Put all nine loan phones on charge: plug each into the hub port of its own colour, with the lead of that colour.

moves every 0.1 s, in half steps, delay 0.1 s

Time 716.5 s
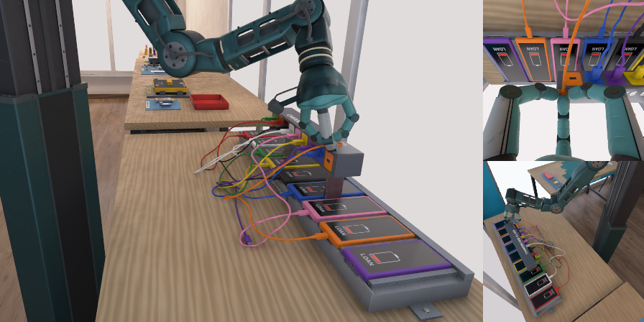C521 R553552422535593510524480595007t500483637i515509637m499501632e477513450

R507510502i495499497
R504508501499500503500i496499497
R502508499t500502498i496499498
R500508500499500498500i496499498
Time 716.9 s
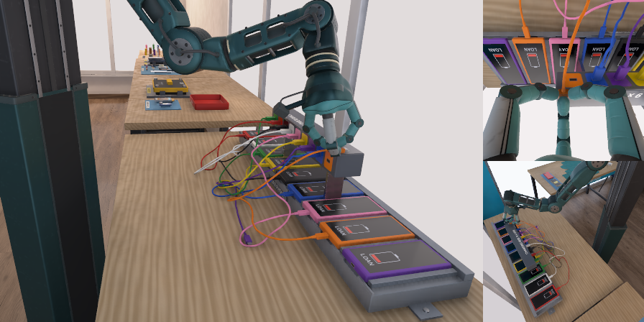C521 R555554422532594510525481595009t500483637i515509637m497502633e479512450

R500510500i496500498m498501502
R500514500501500497500i497500498
R500516500i497500498
R500520500502500499500i497500498
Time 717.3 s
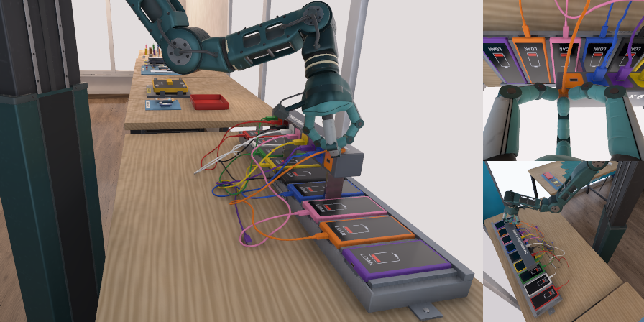C521 R555554422534593510524481595009t500483636i515509637m497502631e478513450

R500522500502500499500i497500499m497502504
R500522500502500499500i497500499m497502505
hold
Rt500501500i497500500
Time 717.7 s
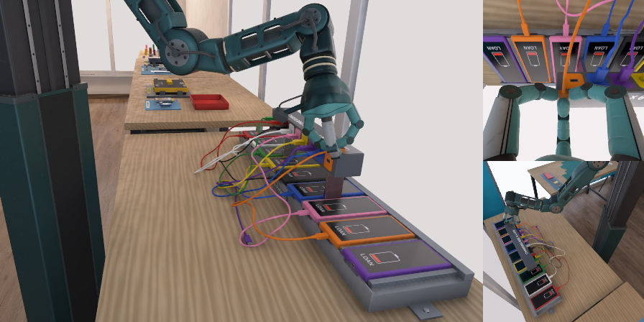C521 R555555422536593510524480595009t500483636i515509636m497502630e477513450

Ri497500500
hold
Ri498500500m497502507
Ri498500499
Rt500502499i496499498
Rt500504498i493498497m500500505
R500522500t500507496i490496494m502499503
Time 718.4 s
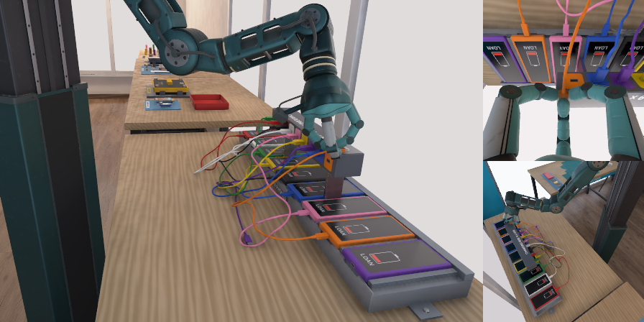C521 R555555422536593510524480595008t500483636i515509636m497502630e477513450

Ri489495493m503498502
R498520501m504498501
hold
R498516501m500500504
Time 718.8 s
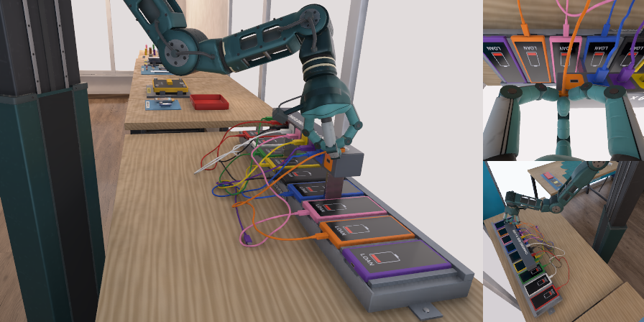C521 R555555422536593510524480595006t500484635i514508636m501499627e477513450

R498510501
R498504501502500499500
R498496501
R496490499501500497500t500507496i490493493m498501505
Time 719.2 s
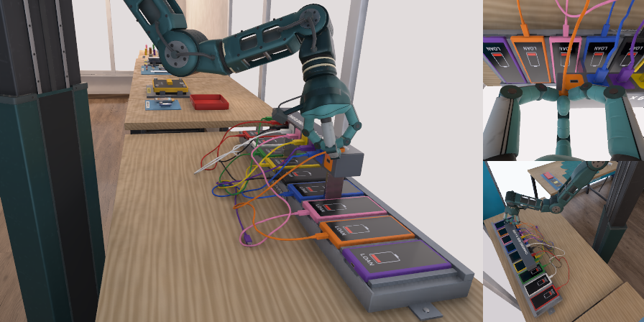C521 R555555422536593511524479595006t500484636i514508636m502499628e476514450

R493486498501500496500t500507496i491494494m497501506
R491486499t500506496i492494494m496502506
R493490498501500497500t500506496i492494494
Ri492494494
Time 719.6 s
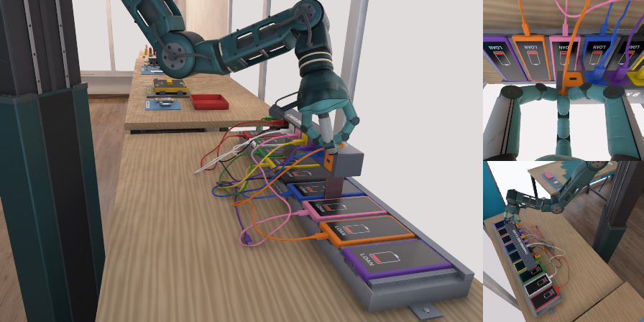C521 R553552422538592511524478595006t500484637i514508637m502499629e475515450

Ri492494494
Ri492493494
Ri492493493m496502506
Ri492493493
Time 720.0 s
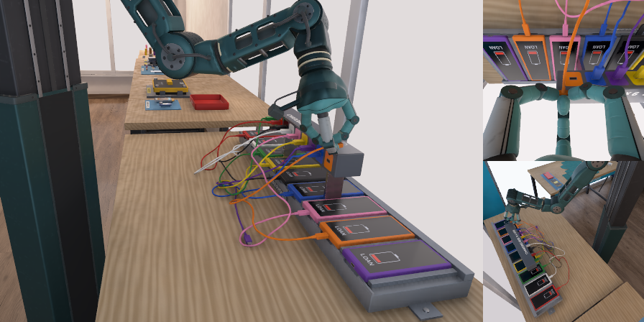C521 R553552421538592512524478595006t500484637i514508637m502499629e475515450

Ri492493493
Ri492493493
Ri492493493
Ri492493493m496502506
R493502498499500498500t500511492i487489488m501499502
R479504495499498492500t500516488i480486481m507496496
R468506492500498487500t500518485i478484477m510494493
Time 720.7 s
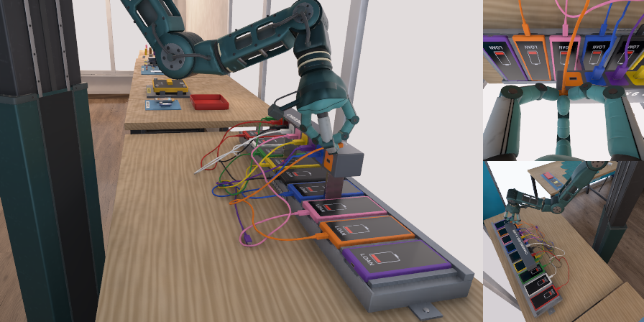C521 R552553421539591512523478595006t500484637i514508637m502499629e472516450

R463506492502498487500t500519485i477484477m508495496
R468514492502498487500i477484477m503498500
R474526492502498489500t500515490i481486483m501500500
R483536495502500489500t500512493i484488487m497502503
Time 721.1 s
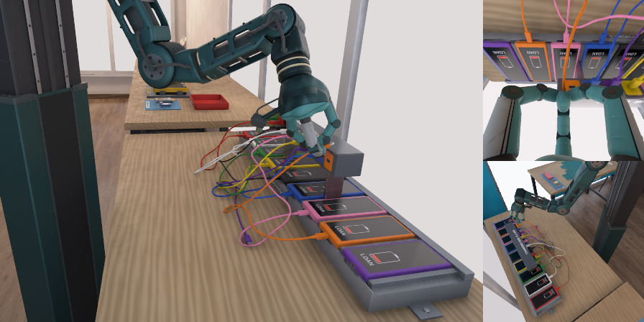C521 R546555420548587513519475595011t500486635i513508636m510494625e462522451

R493540498502500487500t500512492i484488487
R501542502504500486500i484488486
R503540501505500483500i484488486
R504538501504500482500t500515490i481486483m501499499
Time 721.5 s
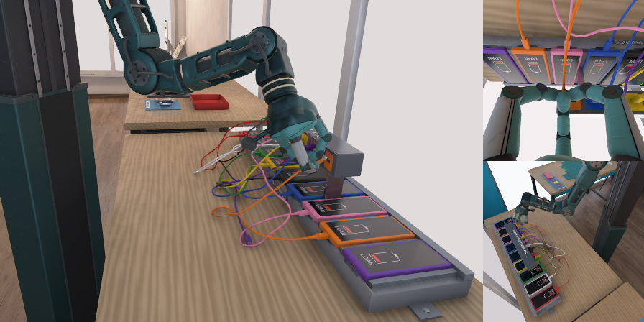C521 R545563419556582515517471594010t500485636i513508637m508495626e455525453

R507536502504500482500t500517487i479485479m504498496
R511534502504500482500t500518486i477484477m505497494
R509532501504502482500t500517488i479485480m503498497
R507524502504502486500t500513491i483487485m497502503
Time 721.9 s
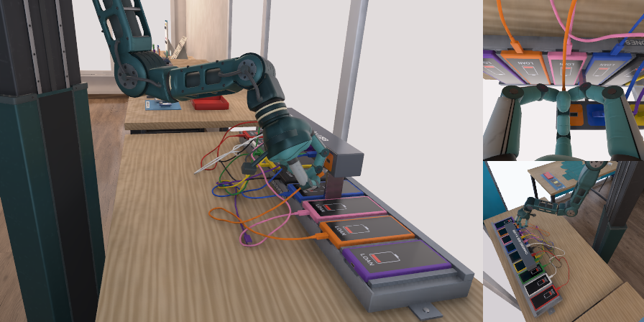C521 R547570420566573518512466593012t500486636i513508636m512493622e451526454

R503510501502500493500t500512492i484488486m495503506
Ri484488486
R500500500i484488486
Rt500514490i482487484m500500501
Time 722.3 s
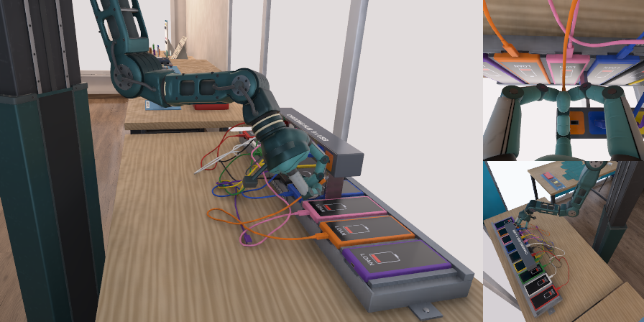C521 R548572420570569518511464593010t500486636i513508637m509495626e450526454

Rt500516488i480486481m503499497
Rt500518486i477484477m505497494
R502500499502500499500i477484477m504498495
R504504501502502499500t500515490i481486483m500500501
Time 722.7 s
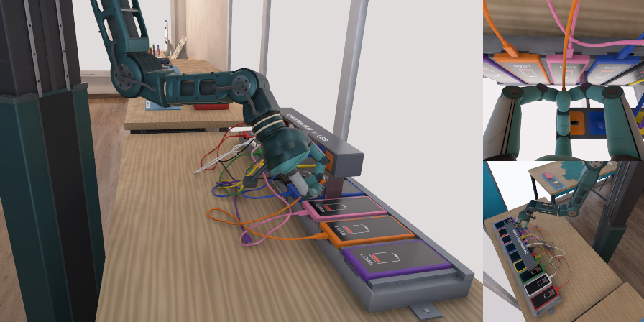C521 R548572420570569519511464593013t500486636i513508636m512493622e450526454

R504506501503502497500t500512492i484488486m495503506
R504508501503502497500i483488486
R504506501i483488486
Ri484488486
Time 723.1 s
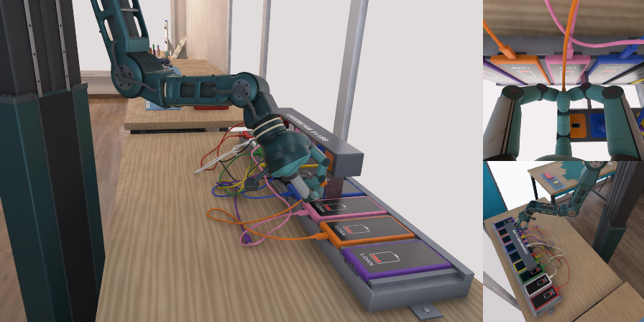C521 R549574420571568519512462592010t500486636i513508637m509495626e450526454

Rt500515489i481486482m501499498
Rt500517487i478485479m504498496
Rt500518486i477484477m505497494
Rt500514490i481487483m501500500
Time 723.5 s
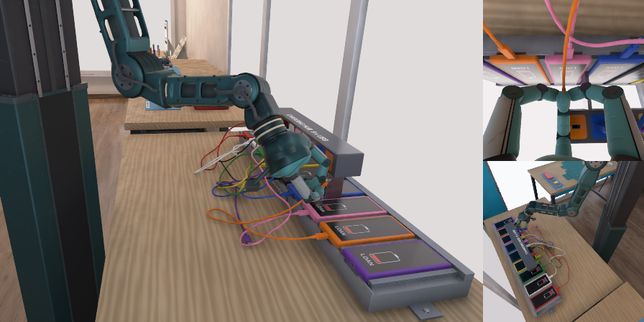C521 R549574420571568519512462592012t500486636i513508637m511493623e450526454

R504500501t500512492i483488486m496502505
R507500502i483488486
R507500502i483488486
R507498502t500513491i482487484m499500500
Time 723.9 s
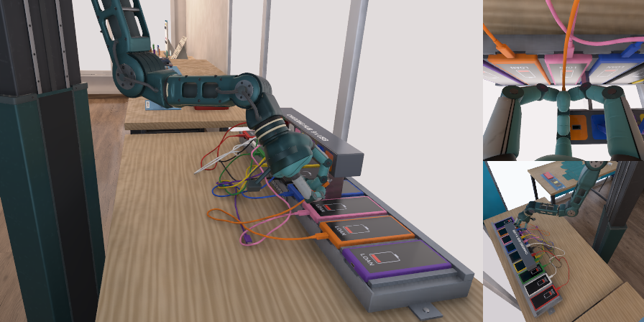C521 R550574420571568519512462592010t500486636i513508637m509495626e451526454

Rt500516488i479486480m502499497
Rt500518486i477485477m505497494
R500498500t500516487i478485479m503498496
Rt500513491i482488484m498501502
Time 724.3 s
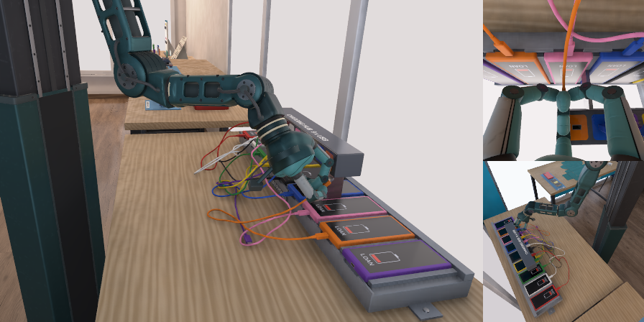C521 R551573420571568519512462592013t500486636i513508637m512493622e452526453

Rt500512492i483488486m495503506
Ri483488486
Ri483488486m498501503
Rt500513491i482487484m500500499
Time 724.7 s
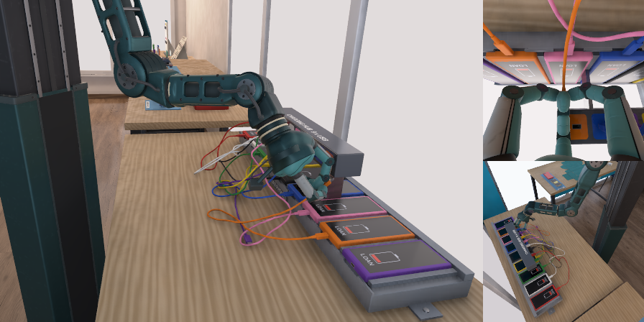C521 R551573420571568519512462592010t500486636i513508637m509495626e452526453

Rt500516488i479486480m503499497
Rt500518486i477485476m505497494
Rt500515490i480487482m501499499
Rt500512492i483488486m497502504
Ri483488486
